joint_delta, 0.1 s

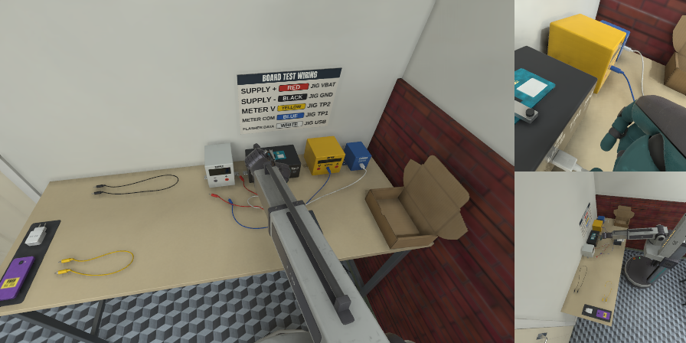R joints -16 81 156 -39 -72 113, 747 84 75, 31 10 -94, 16 -99 -5, 7, tips 18 29 104, 18 66 105, 6 36 86, -8 31 78, -18 32 70. Torso joints 688. Base. Head 0 46. Camera 35 172 849, 69 0 -72, 0 -100 0

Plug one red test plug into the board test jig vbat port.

R489500485470489518500t500500500i500500500m500500500r500500500l500500501 B500500500 E499500
